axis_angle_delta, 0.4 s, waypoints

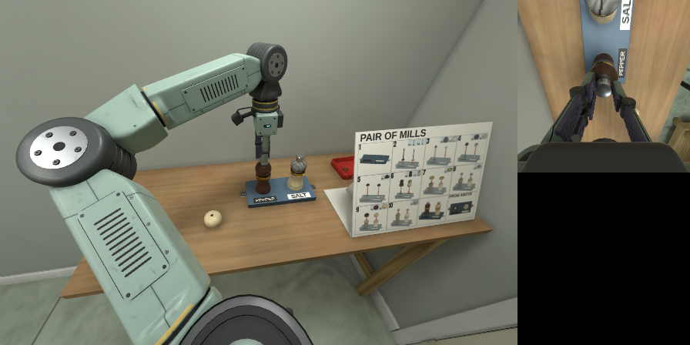R 662 -97 1027, 0 0 -100, -100 2 0, 24. Base. Head -9 41. Camera 239 -13 1340, 74 -12 -66, -16 -99 0

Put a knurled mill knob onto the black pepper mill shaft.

position: 0.0 0.0 -0.7; rotation: -0.72 0.69 0.02 0.1; gripper: 1.6
base: 0.0 0.0 0.0
head: 0.1 -0.1
